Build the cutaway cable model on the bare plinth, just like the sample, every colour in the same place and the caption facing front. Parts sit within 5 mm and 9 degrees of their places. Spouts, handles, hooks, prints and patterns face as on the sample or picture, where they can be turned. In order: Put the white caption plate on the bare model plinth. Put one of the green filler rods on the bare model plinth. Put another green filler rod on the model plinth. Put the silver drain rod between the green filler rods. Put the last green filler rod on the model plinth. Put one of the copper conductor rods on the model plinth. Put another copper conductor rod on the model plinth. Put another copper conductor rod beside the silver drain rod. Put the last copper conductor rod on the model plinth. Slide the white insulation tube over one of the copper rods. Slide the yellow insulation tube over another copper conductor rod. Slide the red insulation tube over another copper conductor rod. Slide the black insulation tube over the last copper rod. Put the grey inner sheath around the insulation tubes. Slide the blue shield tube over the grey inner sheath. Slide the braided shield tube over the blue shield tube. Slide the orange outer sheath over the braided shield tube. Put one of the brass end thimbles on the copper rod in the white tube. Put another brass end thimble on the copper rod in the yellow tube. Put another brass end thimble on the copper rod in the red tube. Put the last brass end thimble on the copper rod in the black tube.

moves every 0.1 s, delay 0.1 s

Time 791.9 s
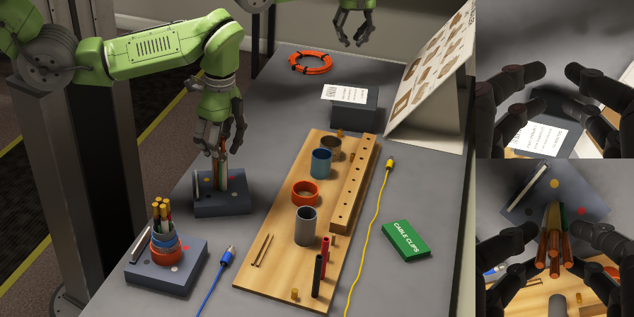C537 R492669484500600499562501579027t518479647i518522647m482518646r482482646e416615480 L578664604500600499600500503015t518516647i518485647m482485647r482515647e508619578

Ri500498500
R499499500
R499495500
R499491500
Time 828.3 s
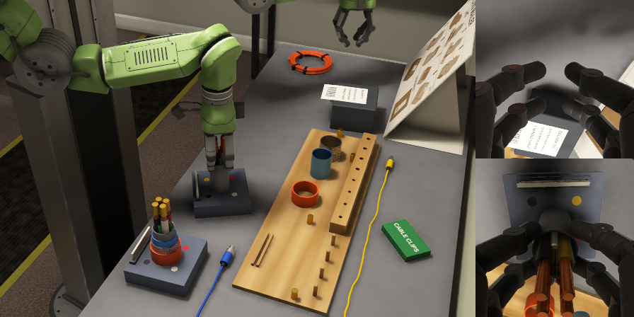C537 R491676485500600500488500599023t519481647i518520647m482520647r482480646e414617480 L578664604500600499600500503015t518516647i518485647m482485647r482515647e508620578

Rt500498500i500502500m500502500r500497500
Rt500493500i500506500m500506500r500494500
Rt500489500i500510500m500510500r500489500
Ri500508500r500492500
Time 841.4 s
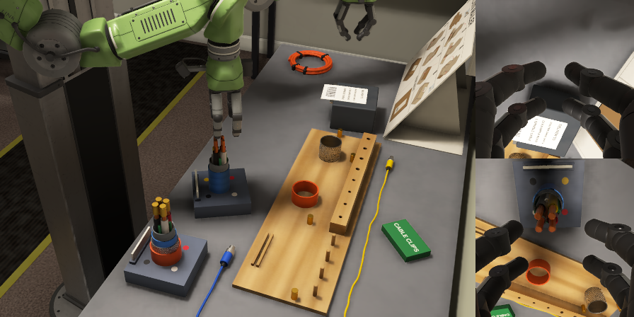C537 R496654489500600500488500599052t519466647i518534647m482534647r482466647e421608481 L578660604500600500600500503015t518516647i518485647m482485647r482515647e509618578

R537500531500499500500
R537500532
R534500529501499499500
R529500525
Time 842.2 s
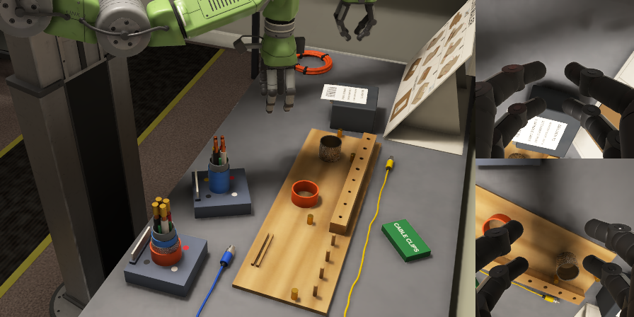C537 R521654510499600500486500599052t519466647i518534647m482534647r482466647e448603489 L578660604500600500600500503015t518516647i518485647m482485647r482515647e508618578

R501499501
hold
hold
hold
hold
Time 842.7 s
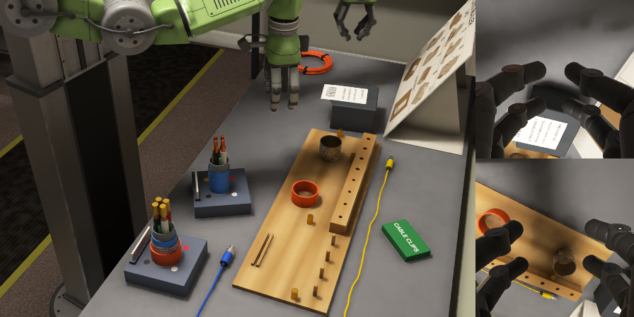C537 R523654511500600500486500599052t519466647i518534647m482534647r482466647e450602490 L578660604500600500600500503015t518516647i518485647m482485647r482515647e509618578

L498498500
L498496500
hold
L498498499
hold
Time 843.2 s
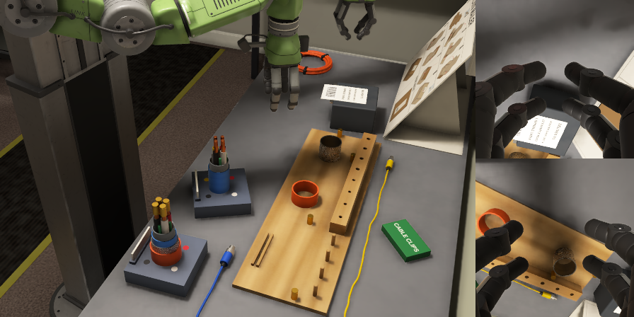C537 R523654511500600500486500599052t519466647i518534647m482534647r482466647e450602490 L578659604500600500600500503015t518516647i518485647m482485647r482515647e509618578

hold
B501501500
B507508499
B517520498
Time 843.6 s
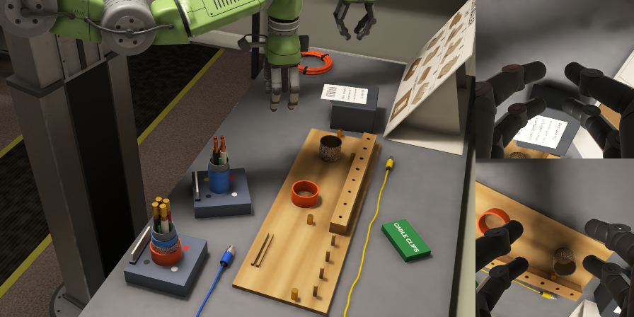C537 R524654511500600500486500599052t519466647i518534647m482534647r482466647e450602490 L578659604500600500600500503015t518516647i518485647m482485647r482515647e509618578

B527533498
B534541498
B536543498
R505502502 B534540498
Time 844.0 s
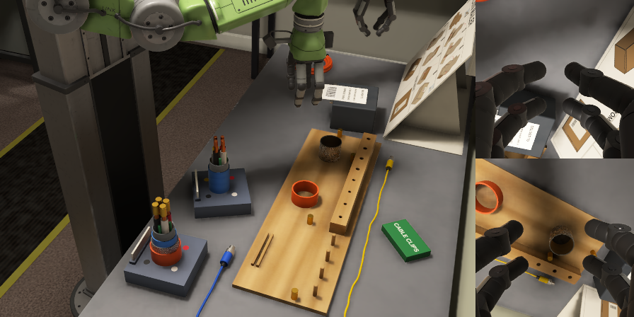C537 R540653516500600500487500599052t519466647i518534647m482534647r482466647e465602494 L595659608500600500600500503015t518516647i518485647m482485647r482515647e524618582

B527533498
B518521498
hold
hold
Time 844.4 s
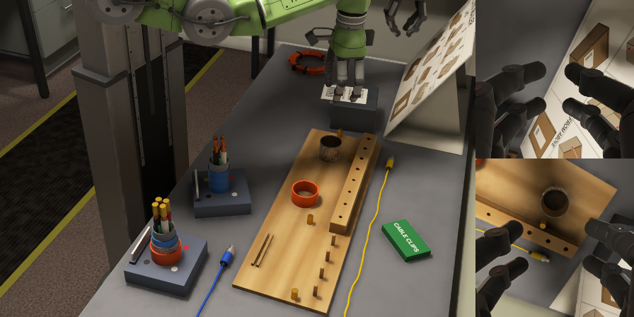C537 R558654521499600500488500599052t519466647i518534647m482534647r482466647e481602499 L614661613499600500600501502015t518516647i518485647m482485647r482515647e541619586

hold
hold
hold
hold
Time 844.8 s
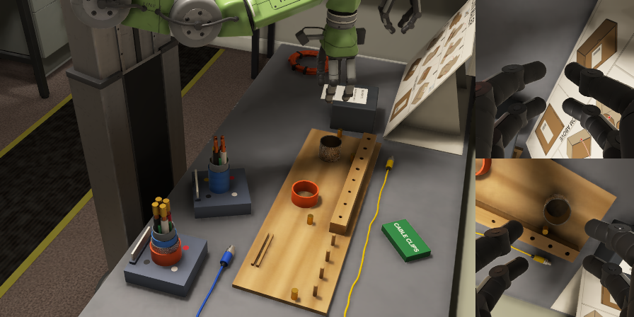C537 R554653519500600500488500599052t519466647i518534647m482534647r482466647e481602499 L609658611500600500600500502015t518516647i518485647m482485647r482515647e541618586

hold
hold
hold
hold
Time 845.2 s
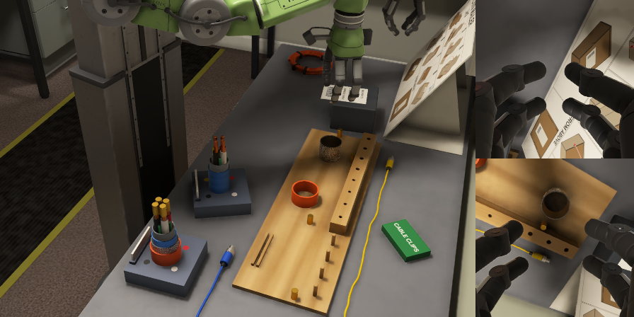C537 R557654520499600500488500599052t519466647i518534647m482534647r482466647e482602500 L612660612499600500600501502015t518516647i518485647m482485647r482515647e542618586

R497500499
R500505500
R501514501
R500526501
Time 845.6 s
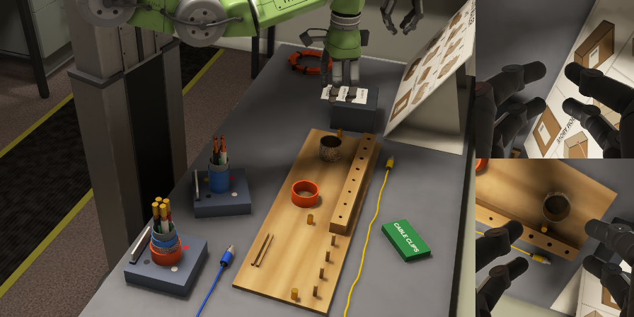C537 R555654520500600500488500599052t519466647i518534647m482534647r482466647e482603499 L611659612500600500600500502015t518516647i518485647m482485647r482515647e541618586

R499534500
R497539500
R497541500
R497536500500499499500
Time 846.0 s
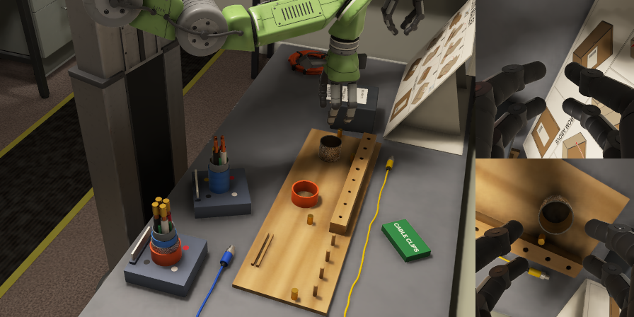C537 R556670520499600500488500599052t519466647i518534647m482534647r482466647e481607499 L611659612500600500600500502015t518516647i518485647m482485647r482515647e541618586

R498528500
R499518500
R499510500
hold
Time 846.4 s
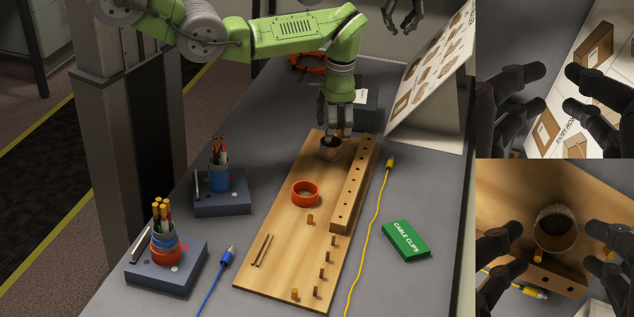C537 R556681520500600500487500599052t519466647i518534647m482534647r482466647e481611499 L611659612500600500600500502015t518516647i518485647m482485647r482515647e541618586

hold
hold
hold
R499500500
R500501500
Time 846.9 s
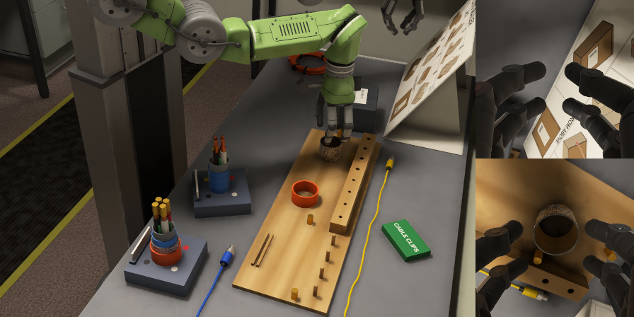C537 R555682520500600500487500599052t519466647i518534647m482534647r482466647e481611499 L611659612500600500600500502015t518516647i518485647m482485647r482515647e541618586

R500502500
hold
hold
hold
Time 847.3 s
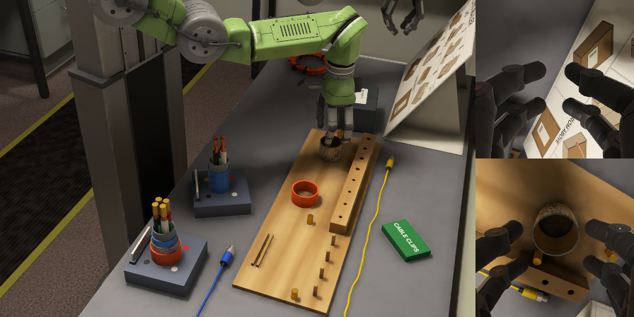C537 R556682520500600500487500599052t519466647i518534647m482534647r482466647e482611500 L611659612500600500600500502015t518516647i518485647m482485647r482515647e541618586

R498503500
R499508501
R499513501
R499514500
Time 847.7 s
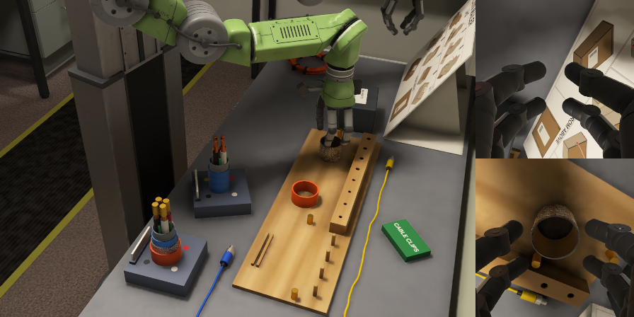C537 R556685521500600500487500599052t519466647i518534647m482534647r482466647e482612500 L611659612500600500600500502015t518516647i518485647m482485647r482515647e541618586

R498512500
R499508500
hold
hold
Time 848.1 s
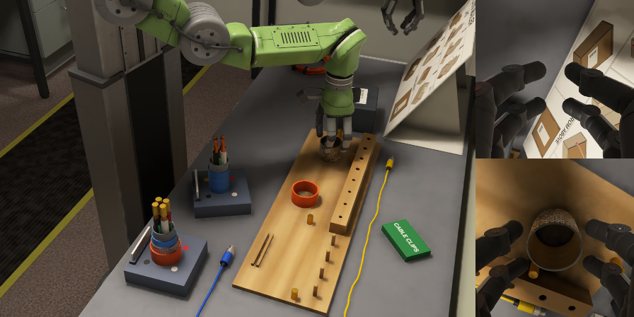C537 R556689521500600500487500599052t519466647i518534647m482534647r482466647e483613500 L611659612500600500600500502015t518516647i518485647m482485647r482515647e541618586

hold
Rt499506500i500494500m500494500r500505500
hold
Rt500506500r500505500
Rt500506500i500494500m500494500r500505500
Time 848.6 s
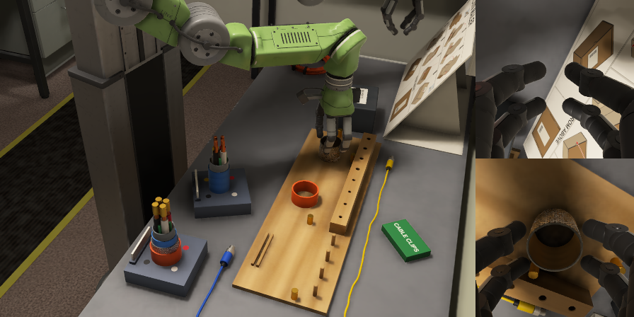C537 R556689521500600500487500599045t518470647i518530647m482531647r482469647e483613500 L611659612500600500600500502015t518516647i518485647m482485647r482515647e541618586

Rt500507500i500494500m500494500r500505500
Rt500507500i500494500m500494500r500505500
Rt500501499i500499499m500499499r500505500
R498500500t500505498i500494498m500494498r500504499
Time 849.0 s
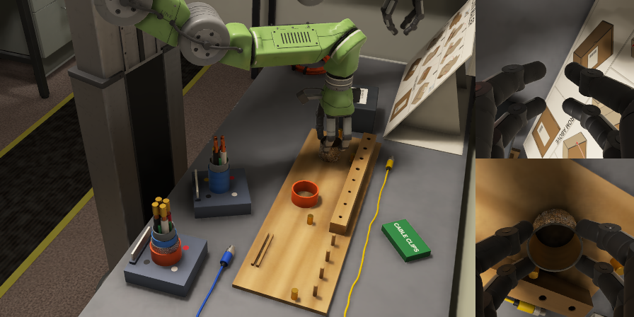C537 R556689521500600500487500599035t519475648i518526647m482526648r482474647e483613500 L611659612500600500600500502015t518516647i518485647m482485647r482515647e541618586

Rt500507497i500490497m500490497r500507498
Ri500492498m500491498r500505498
R499497500t500505499m500493499r500504499
R499494500
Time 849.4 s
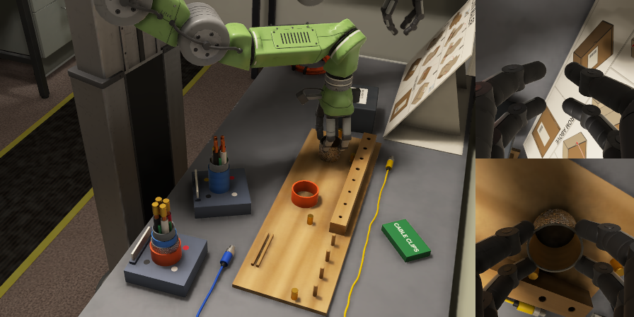C537 R556690521500600500487500599034t519476647i518525647m482526647r482475646e482613500 L611659612500600500600500502015t518516647i518485647m482485647r482515647e541618586

R498487499
R495479497i500494499r500505499
R488473493
R477472487
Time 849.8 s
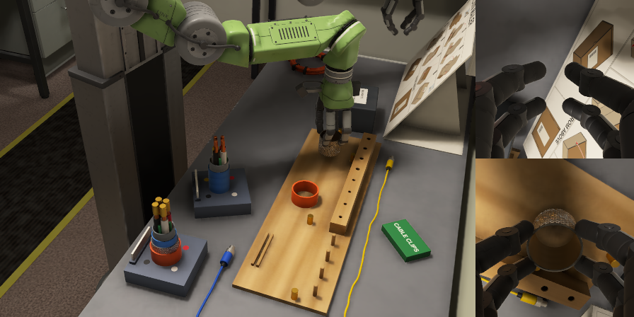C537 R555683520500600500487500599034t519475647i518525647m482526647r482474647e481612499 L611659612500600500600500502015t518516647i518485647m482485647r482515647e541618586

R467471482t500506498i500492498m500492498r500506498
R461470478500501500500r500507498
R458470476
R457470476
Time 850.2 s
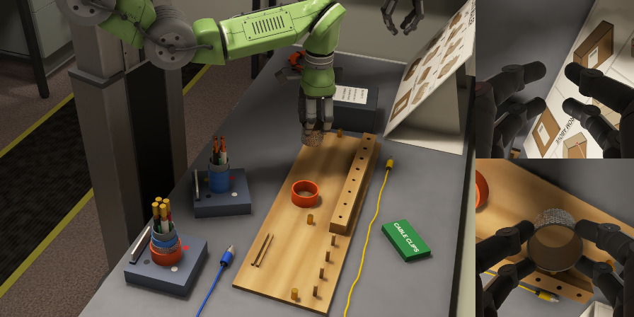C537 R543673514501600500487500599033t519476647i518525647m482526647r482475646e467612495 L611659612500600500600500502015t518516647i518485647m482485647r482515647e541618586

R457470476
R458471476
R458471475e462492493
R457471475
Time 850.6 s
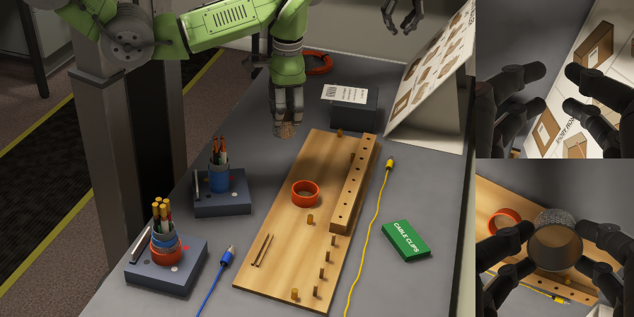C537 R524659503501600500488500599033t519476647i518525647m482526647r482475646e450609490 L611659612500600500600500502015t518516647i518485647m482485647r482515647e542618586

R457471475
R457472476
R458477477e465490503
R461486478e468501506 Le501501500
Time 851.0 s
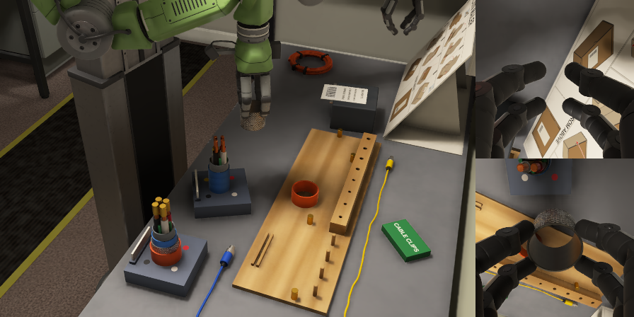C537 R509648494501600500488500599033t519476647i518525647m482526647r482475646e433604489 L611659612500600500600500502015t518516647i518485647m482485647r482515647e542618586

R468497482e474506508
R477506487500501501500
R485510492
R492507495
